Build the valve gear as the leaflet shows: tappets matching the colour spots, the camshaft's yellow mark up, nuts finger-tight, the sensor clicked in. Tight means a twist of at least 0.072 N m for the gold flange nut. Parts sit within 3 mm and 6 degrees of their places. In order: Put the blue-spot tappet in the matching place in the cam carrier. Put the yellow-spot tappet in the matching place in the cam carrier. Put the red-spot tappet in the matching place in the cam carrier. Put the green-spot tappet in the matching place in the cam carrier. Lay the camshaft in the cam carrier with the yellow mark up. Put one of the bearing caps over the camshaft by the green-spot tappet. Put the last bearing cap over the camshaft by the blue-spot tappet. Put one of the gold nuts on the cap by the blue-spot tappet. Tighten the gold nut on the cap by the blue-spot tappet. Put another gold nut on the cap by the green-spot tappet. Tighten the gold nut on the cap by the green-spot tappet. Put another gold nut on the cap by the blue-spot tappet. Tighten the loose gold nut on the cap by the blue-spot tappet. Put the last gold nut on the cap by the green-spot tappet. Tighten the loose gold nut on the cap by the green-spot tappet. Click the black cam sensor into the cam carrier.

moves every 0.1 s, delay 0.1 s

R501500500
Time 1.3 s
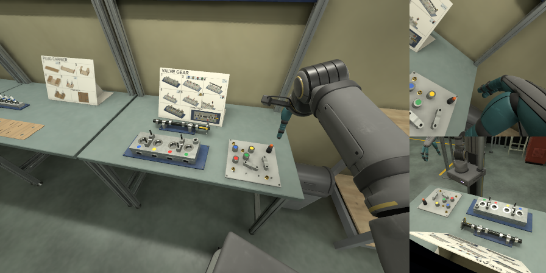C545 R560582336500600500550500587081t513490603i518589604m503590605e547552235

B500504503
B501513509
B502526518
B503539527
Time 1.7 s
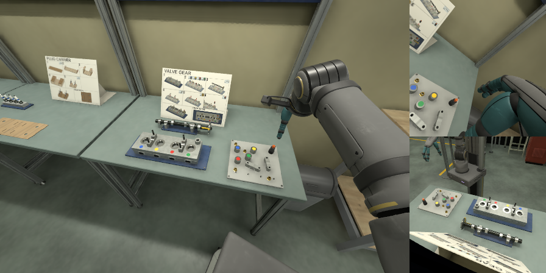C545 R560582336500600500550500587081t513490603i518589604m503590605e547552235

B503551535
B504559541
B504565545
B504568548
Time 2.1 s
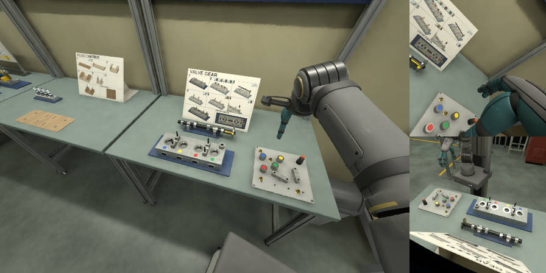C545 R560582336500600500550500587081t513490603i518589604m503590605e547552235

B503568548
B503565545
B503559541
B503550535
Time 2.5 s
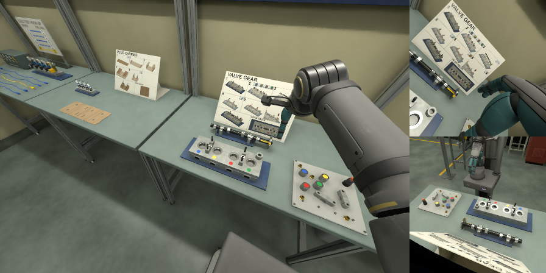C545 R560582336501600500550500587081t513490603i518589604m503590605e550552233

B503538527
B502525518
B501512508
hold
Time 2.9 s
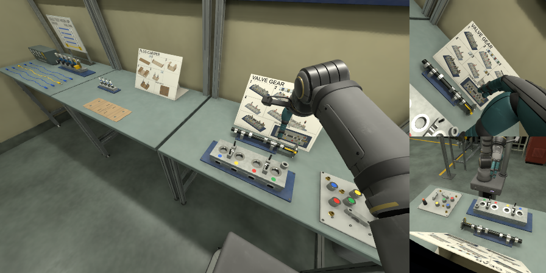C545 R560582336501600500550500587081t513490603i518589604m503590605e548552234

hold
hold
hold
hold
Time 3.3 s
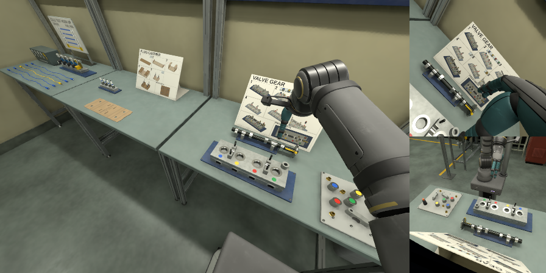C545 R560582336500600500550500587081t513490603i518589604m503590605e547552235

hold
hold
hold
Ri501500500m501500500
Ri502500500m502500500
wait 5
R509504503t500504501i500492501m500495500
R519510506t500510501i500487501m500489500
R532517509t500511501i500486501m500488500
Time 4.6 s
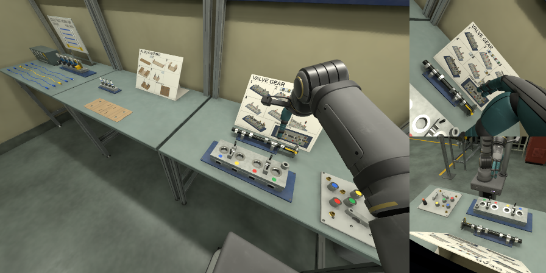C545 R560582336500600500550500587081t513490603i520589604m505589605e547552235

R542523511500499500500t500513500i500489500m500488500
R551528510t500511500i500489500m500488500
R556532508t500511500i500491500m500488500
R558536505500499500500t500505500i500496500m500495500
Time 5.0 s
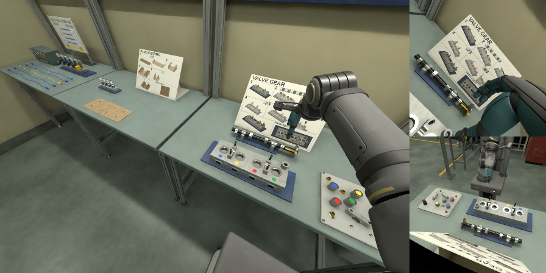C545 R572588339500600500549500587054t513505605i520570606m505573605e548552238

R558537502t500504500i500498500m500496500
R558538499t500499500m500499500
R557539495501499500500t500507499i500495499m500495499
R556540491t500501500i500499500m500499500
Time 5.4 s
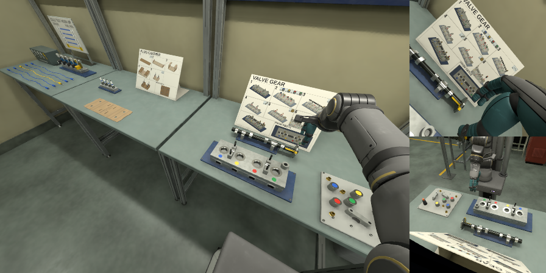C545 R590600340500600499548500588043t513511605i520566606m505566605e551553243

R555540487501499500500t500506500i500498500m500497500
R554541483500499500500t500500501i500502500m500501500
R552541480t499500500
R549542476500499500500t500499500
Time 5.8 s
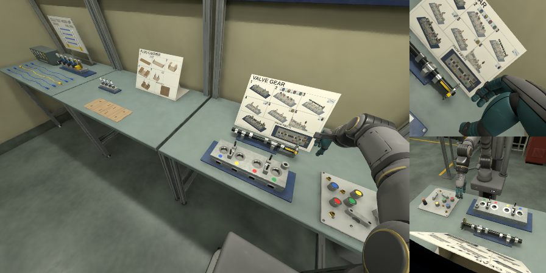C545 R607613337500600500547500588036t513515605i520563605m505564605e554554248

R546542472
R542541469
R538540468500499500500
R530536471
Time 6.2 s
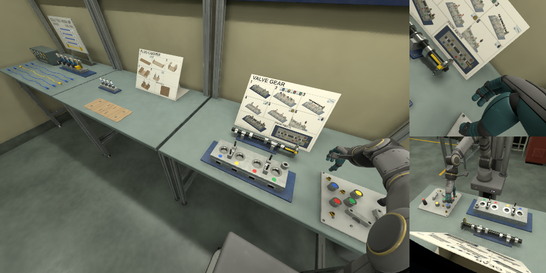C545 R621625329500600500546500589038t513514605i520565605m505565605e560556251

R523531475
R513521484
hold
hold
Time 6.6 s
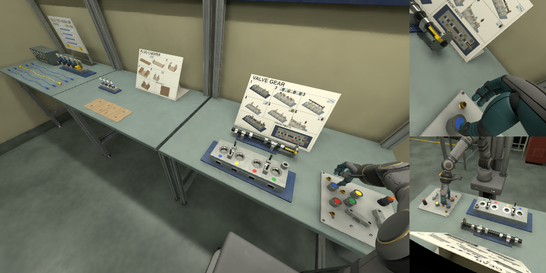C545 R631637320499600500545500589038t513514605i520565605m505565605e565557252

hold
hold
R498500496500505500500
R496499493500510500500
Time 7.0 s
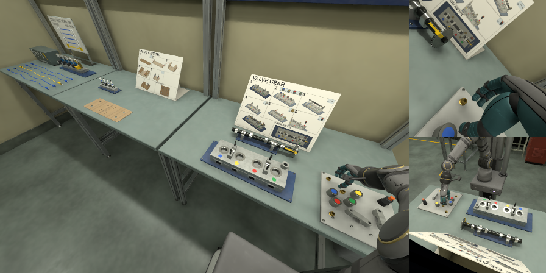C545 R631638319500600500545500589038t513514605i520565605m505565605e565557252

R495499491500517500500
R495499491500521499500
R495500492500523500500
R495500493500524500500
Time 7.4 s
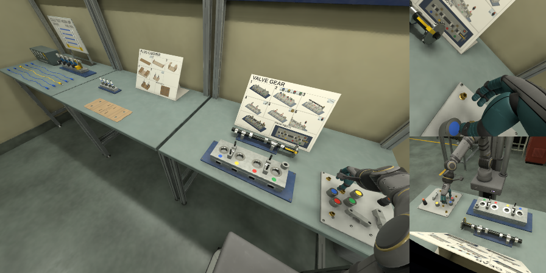C545 R629638316500600500561500579038t513514605i520565605m505565605e562556251

R496500493500524500500
R496500493500525500500
R496499493500524499500
R496499493500522499500
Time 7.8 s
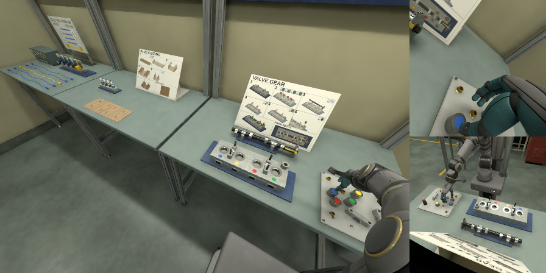C545 R628638314500600500579500561038t513514605i520565605m505565605e557555250

R498499495500516499500
hold
hold
hold
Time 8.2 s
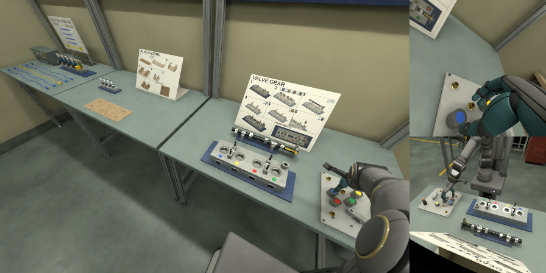C545 R627638312501600500589499546038t513514605i520565605m505565605e554555250

hold
hold
R500511500500500501500
R499521500t500503500i500498500m500498500
R499527500t500505500i500495500m500496500
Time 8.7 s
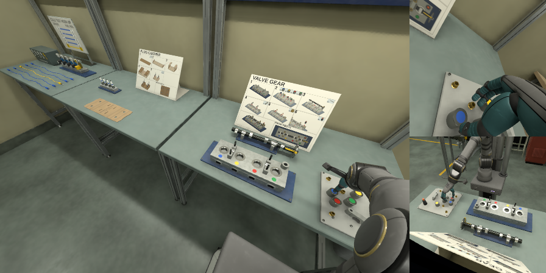C545 R627639312500600500589500546038t513514605i520565605m505565605e554555251

R500524500t500505500m500496500
R501516500t500505500i500496500m500496500
Rt500505500i500496500m500496500
Rt500505500i500496500m500496500
